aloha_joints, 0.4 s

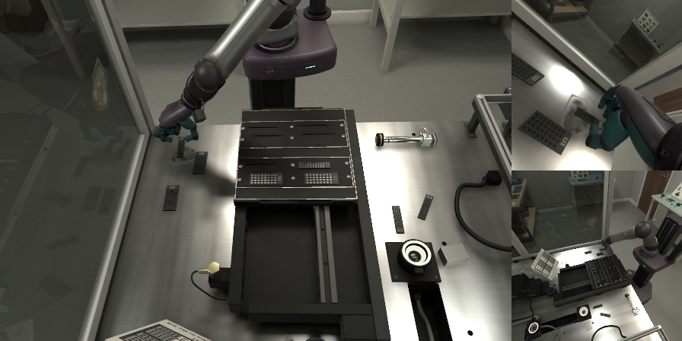R joints -11 43 -56 121 8 13 56, 347 -311 873, 0 0 -100, -8 -100 0, 20, tips 17 22 107, 17 72 108, 6 43 74, -10 40 66, -21 39 59. Torso joints 654. Base. Camera 1159 -148 1706, -63 3 -78, 12 99 -6
[-0.199, 0.744, -0.984, 2.121, 0.140, 0.227, 0.986, 0.21, 0.017, 0.022, 0.107, 0.017, 0.072, 0.108, 0.006, 0.043, 0.074, -0.010, 0.040, 0.066, -0.021, 0.039, 0.059, 0.654, 0.000, 0.000, 0.000]

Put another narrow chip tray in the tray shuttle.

[-0.183, 0.766, -0.962, 2.120, 0.152, 0.208, 0.992, 0.21, 0.017, 0.022, 0.107, 0.017, 0.071, 0.108, 0.006, 0.043, 0.073, -0.010, 0.040, 0.066, -0.022, 0.039, 0.059, 0.654, 0.000, 0.000, 0.000]
